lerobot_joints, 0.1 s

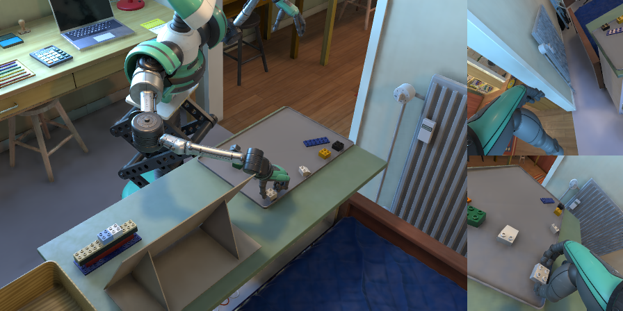R joints 86 67 -78 77 116 -66 -62, 569 -351 28, 0 0 -100, 44 90 -1, 41, tips 15 19 124, 23 74 125, 7 75 125, -10 40 66, -22 39 60. L joints 6 55 55 129 74 -110 9, 362 436 211, 0 0 -100, -100 0 0, 96, tips 15 12 123, 21 -106 124, 4 -106 125, -13 -107 122, -28 -104 102. Torso joints 174. Base. Camera 876 -1442 1115, -29 71 -64, 92 38 1
{"right_j1.pos": 86.0, "right_j2.pos": 66.5, "right_j3.pos": -77.6, "right_j4.pos": 76.9, "right_j5.pos": 116.3, "right_j6.pos": -66.1, "right_j7.pos": -62.0, "right_grip.pos": 43, "right_thumb_x.pos": 14.9, "right_thumb_y.pos": 18.7, "right_thumb_z.pos": 124.5, "right_index_x.pos": 23.3, "right_index_y.pos": 74.3, "right_index_z.pos": 125.0, "right_middle_x.pos": 6.7, "right_middle_y.pos": 75.2, "right_middle_z.pos": 125.4, "right_ring_x.pos": -10.0, "right_ring_y.pos": 40.2, "right_ring_z.pos": 66.0, "right_little_x.pos": -21.6, "right_little_y.pos": 38.9, "right_little_z.pos": 59.7, "left_j1.pos": 6.0, "left_j2.pos": 54.9, "left_j3.pos": 55.4, "left_j4.pos": 129.4, "left_j5.pos": 74.0, "left_j6.pos": -110.0, "left_j7.pos": 9.3, "left_grip.pos": 100, "left_thumb_x.pos": 15.0, "left_thumb_y.pos": 12.0, "left_thumb_z.pos": 123.1, "left_index_x.pos": 21.1, "left_index_y.pos": -105.7, "left_index_z.pos": 124.2, "left_middle_x.pos": 4.0, "left_middle_y.pos": -106.2, "left_middle_z.pos": 125.3, "left_ring_x.pos": -12.5, "left_ring_y.pos": -106.9, "left_ring_z.pos": 121.5, "left_little_x.pos": -28.1, "left_little_y.pos": -104.4, "left_little_z.pos": 102.2, "t1.pos": 173.9, "forward.pos": 0.0, "left.pos": 0.0, "turn_left.pos": 0.0}

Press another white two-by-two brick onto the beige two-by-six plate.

{"right_j1.pos": 85.5, "right_j2.pos": 66.5, "right_j3.pos": -77.6, "right_j4.pos": 76.8, "right_j5.pos": 116.3, "right_j6.pos": -65.7, "right_j7.pos": -62.3, "right_grip.pos": 33, "right_thumb_x.pos": 14.9, "right_thumb_y.pos": 23.8, "right_thumb_z.pos": 124.5, "right_index_x.pos": 23.3, "right_index_y.pos": 70.3, "right_index_z.pos": 125.0, "right_middle_x.pos": 6.6, "right_middle_y.pos": 70.0, "right_middle_z.pos": 125.3, "right_ring_x.pos": -10.0, "right_ring_y.pos": 40.1, "right_ring_z.pos": 66.0, "right_little_x.pos": -21.2, "right_little_y.pos": 39.1, "right_little_z.pos": 59.2, "left_j1.pos": 6.0, "left_j2.pos": 54.9, "left_j3.pos": 55.4, "left_j4.pos": 129.4, "left_j5.pos": 74.0, "left_j6.pos": -110.0, "left_j7.pos": 9.3, "left_grip.pos": 100, "left_thumb_x.pos": 15.0, "left_thumb_y.pos": 12.0, "left_thumb_z.pos": 123.1, "left_index_x.pos": 21.1, "left_index_y.pos": -105.7, "left_index_z.pos": 124.2, "left_middle_x.pos": 4.0, "left_middle_y.pos": -106.2, "left_middle_z.pos": 125.3, "left_ring_x.pos": -12.5, "left_ring_y.pos": -106.9, "left_ring_z.pos": 121.5, "left_little_x.pos": -28.1, "left_little_y.pos": -104.4, "left_little_z.pos": 102.2, "t1.pos": 174.0, "forward.pos": -0.1, "left.pos": 0.2, "turn_left.pos": 0.0}
